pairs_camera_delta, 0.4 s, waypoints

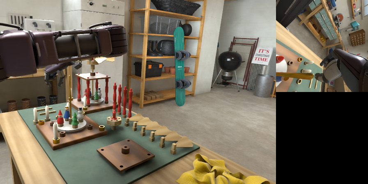R -353 -32 871, -18 79 58, -94 3 -34, 15, tips 12 20 105, 13 58 106, 5 37 62, -8 34 56, -18 33 50. Base. Camera 422, 6 -96 -26

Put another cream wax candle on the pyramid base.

position x=+8 y=+15 z=+98 rotation rx=+0.9 ry=+0.4 rz=+0.3 thumb thumb_x=+0 thumb_y=+0 thumb_z=+0 index index_x=-1 index_y=-1 index_z=+0 middle middle_x=+0 middle_y=+0 middle_z=+0 ring ring_x=+0 ring_y=+0 ring_z=+0 little little_x=+0 little_y=+0 little_z=+0 | base forward=+0 left=+0 turn_left=+0.0
